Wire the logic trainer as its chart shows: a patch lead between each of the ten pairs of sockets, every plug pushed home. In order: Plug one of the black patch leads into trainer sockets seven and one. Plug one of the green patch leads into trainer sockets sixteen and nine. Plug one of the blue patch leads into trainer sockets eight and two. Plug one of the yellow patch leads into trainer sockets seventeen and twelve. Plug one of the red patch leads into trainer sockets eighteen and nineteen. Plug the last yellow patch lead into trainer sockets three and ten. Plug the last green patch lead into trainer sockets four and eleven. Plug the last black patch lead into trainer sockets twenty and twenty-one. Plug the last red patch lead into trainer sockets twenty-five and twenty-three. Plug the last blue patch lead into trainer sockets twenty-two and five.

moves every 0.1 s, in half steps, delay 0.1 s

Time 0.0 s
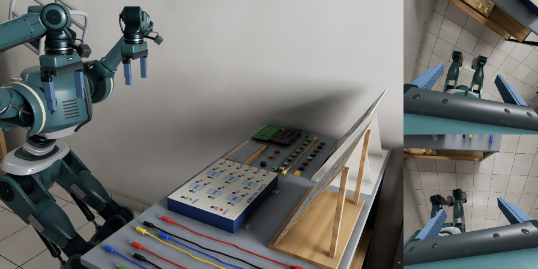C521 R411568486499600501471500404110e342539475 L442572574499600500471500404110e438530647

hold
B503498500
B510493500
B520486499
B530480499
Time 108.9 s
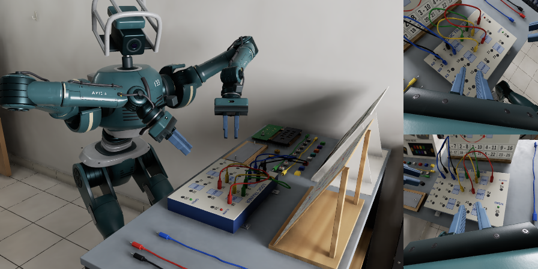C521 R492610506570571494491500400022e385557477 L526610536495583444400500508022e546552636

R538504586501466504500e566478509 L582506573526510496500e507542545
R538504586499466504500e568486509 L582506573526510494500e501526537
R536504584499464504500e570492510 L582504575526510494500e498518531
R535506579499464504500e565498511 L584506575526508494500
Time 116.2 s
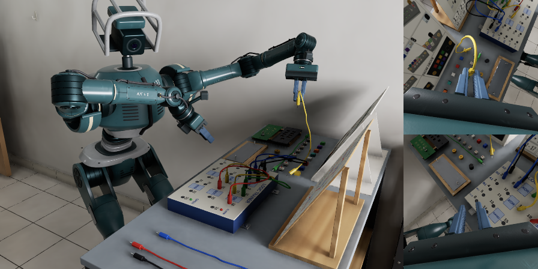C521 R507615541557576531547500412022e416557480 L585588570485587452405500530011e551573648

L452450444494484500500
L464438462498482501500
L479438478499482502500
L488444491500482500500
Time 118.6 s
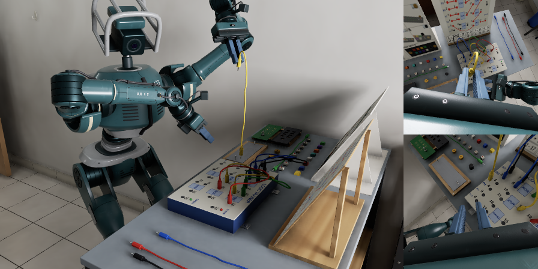C521 R507615541557576531547500412022e416557480 L528551545525583451411500455012e540541632

L458516487e488484489
L468526490
L477530494
L486532496
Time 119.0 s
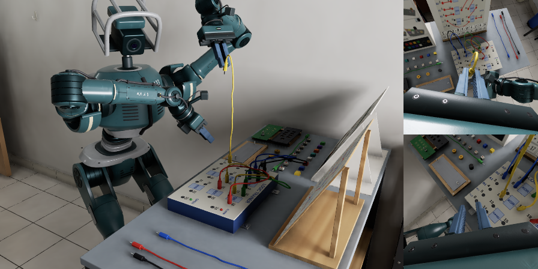C521 R507615541557576531547500412022e416557480 L518554542526584452412500453012e537537629

L494528498
L498520499
L500510500
L500504500
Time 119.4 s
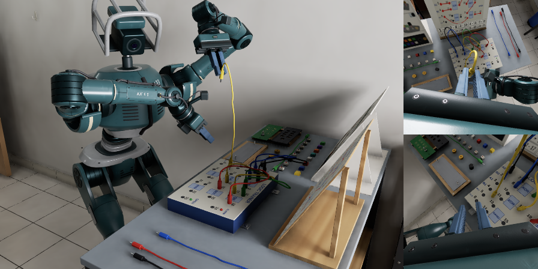C521 R507615541557576531547500412022e416557480 L516560542526584451412500453012e538539629

L500502500
hold
hold
R512514478500500500511
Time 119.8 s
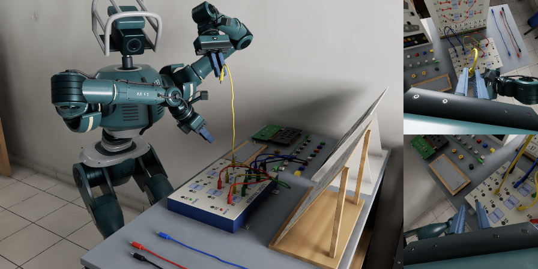C521 R507615541557576531547500412022e416557480 L516561542526584452412500453012e538539629

R525528459
R539542446
R546550444
R550554457e532542498
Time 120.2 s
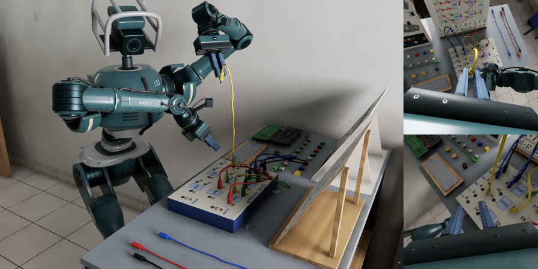C521 R512620533557576531547500412033e418563478 L516561542526584452412500453012e538539629

R552552476e542534507
R549538496e546522514
R539524508
R520510509
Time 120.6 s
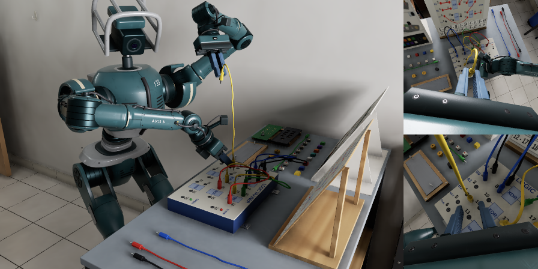C521 R523631528557576531548500412033e426571479 L516561542526584452412500453012e538539629

hold
hold
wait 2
R500500500500500500467
hold
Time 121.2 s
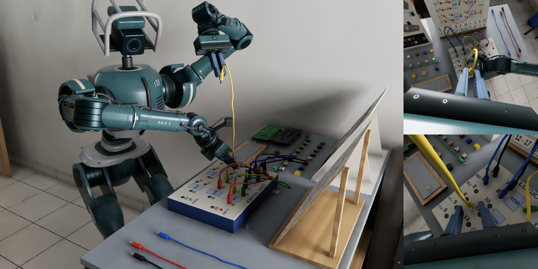C521 R526632529557576531548500412033e428572480 L516561542526584452412500453012e538539629

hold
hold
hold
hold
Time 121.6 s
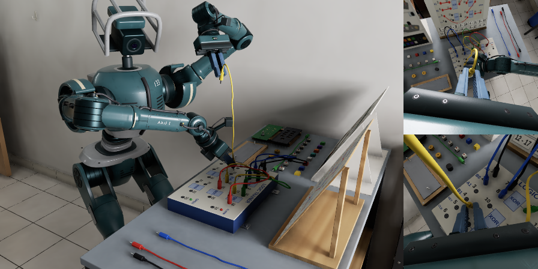C521 R526632529557576531548500412012e428572480 L516561542526584452412500453012e538539629

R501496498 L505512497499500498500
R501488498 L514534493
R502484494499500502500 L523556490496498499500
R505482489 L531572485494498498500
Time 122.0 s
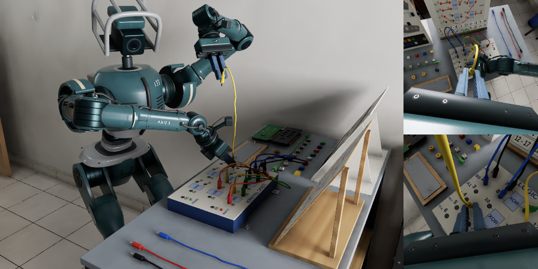C521 R526631528557576531548500412011e428571480 L517564541527583451412500453012e540540629

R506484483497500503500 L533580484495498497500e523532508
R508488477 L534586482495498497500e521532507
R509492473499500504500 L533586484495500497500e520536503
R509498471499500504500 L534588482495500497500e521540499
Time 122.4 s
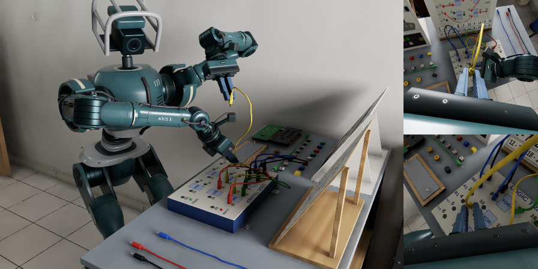C521 R527627525555578530548500412012e428571480 L524582538529580448413500451012e545548630

R508504477497500503500 L532588481495498497500e519538497
R506508483 L529588483495498497500e518538492
R505510487498502501500 L527588484495498497500e519540490
R502510492 L525590484495500497500e518540488
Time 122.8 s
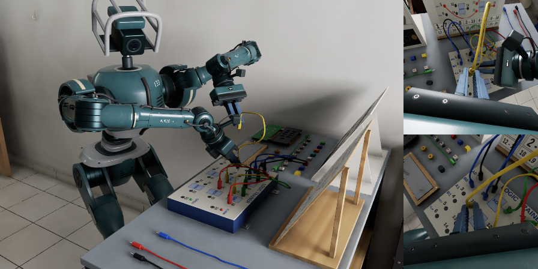C521 R529628520553580529548500412011e429572480 L531601534531578445413500451012e549557629

R501508498499500502500 L520588487495500497500e516542488
L516580488e512538485
L511568490496498499500e508530484
L506552493
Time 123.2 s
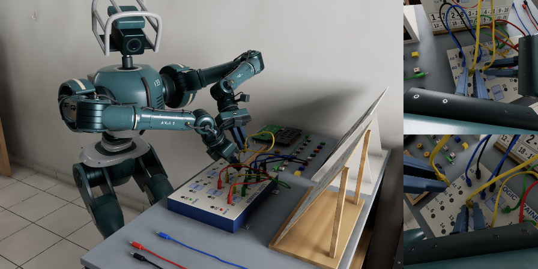C521 R529630519552580528547500412011e430573480 L536621531533575443413500450012e553565626

R500500500 L503534497
hold
hold
hold
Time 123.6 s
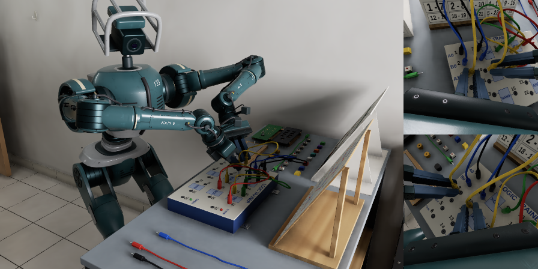C521 R529630519552580528547500412011e430573480 L537628530534574442414500449012e554569624

hold
R502504501 L502504501
R504508501 L503510503
R504510501 L503512503
R502510501 L502510501
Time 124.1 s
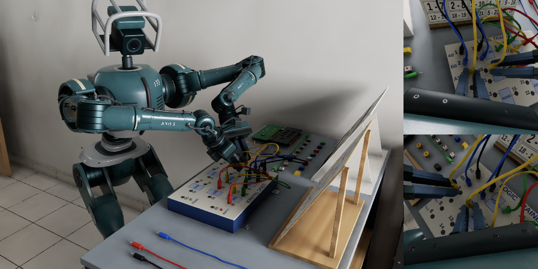C521 R530631519552580528547500412011e430574480 L537629530534574442414500449012e554570625

R500512500 L500512500
R500516500 L498516499
L498514499
R500506500 L500514500502502501500
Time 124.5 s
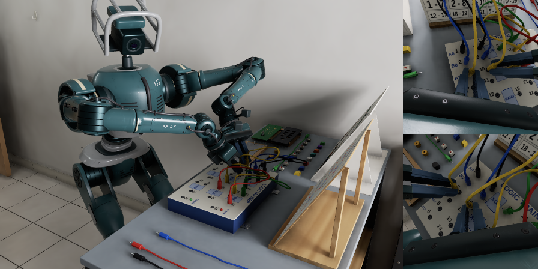C521 R530633519553580528547500412011e431575480 L537631530534574442414500449012e554571625

hold
hold
hold
L500504500
L500496500
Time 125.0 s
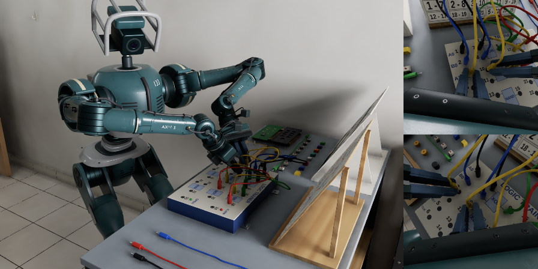C521 R530633519553580528547500412011e431575480 L537631530534573441413500450011e554571625

L501492498
R500502500500500500500 L501490496
hold
hold
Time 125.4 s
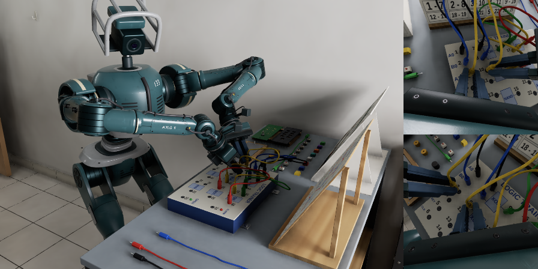C521 R530633519553580528547500412011e431575480 L537630530534574442413500450012e554571625

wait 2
L498502499
L498506499
L500508500
L500514500
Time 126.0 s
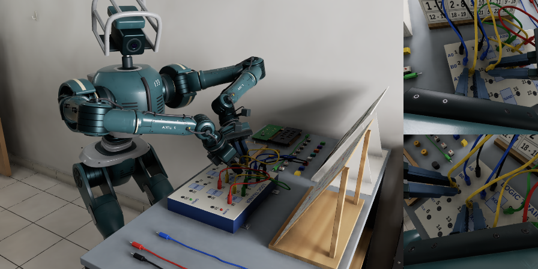C521 R530633519553580528547500412011e430575480 L537630529534574442413500450012e554571624

L500516500
L500512500
hold
hold
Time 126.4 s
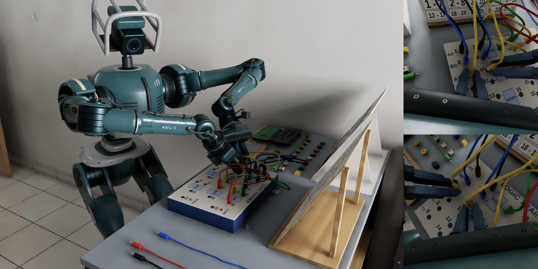C521 R530633519553580528547500412011e430575480 L537632529534573441413500450011e554572624

hold
R500510500 L498514501500500500500
R500520500 L498522501498500499500
R500528500 L498528499e503510497
R500532500502500501500 L498536499501500502500e502510492
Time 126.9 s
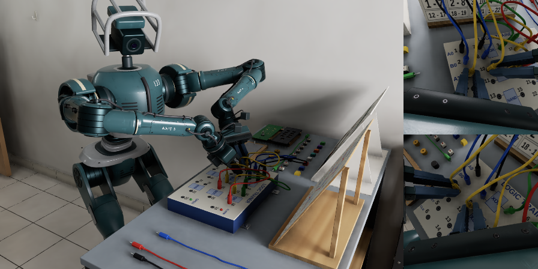C521 R530634519553580528547500412011e431576480 L537633529535572440414501450012e555573624

R500530500 L498534499
R500526500
hold
hold
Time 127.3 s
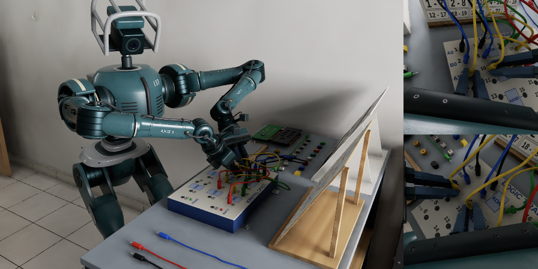C521 R530636519555578529547499412011e430577480 L537634529537570439414501449012e555574623

R500514500498500506500 L498516499
R500504500 L498506499
R500500500498500506500 L498502499
R500496500 L498498499
hold
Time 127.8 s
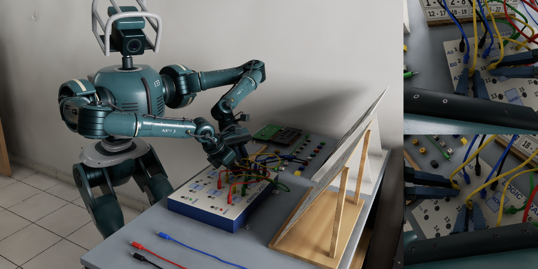C521 R530636519553580528547500412011e431577480 L537634529535572440414500450012e555574624

hold
R498496499500500500511 L498496499502500501511
hold
L500498500
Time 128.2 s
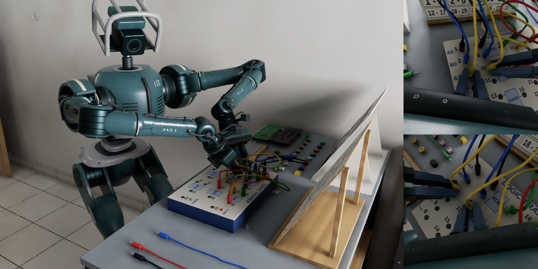C521 R530635519552580528547500412014e431577480 L537634529535573441414500450014e554573623

hold
R501498498 L501500502
R491484496e488484497 L496486514
R477468492 L492468529501502502500
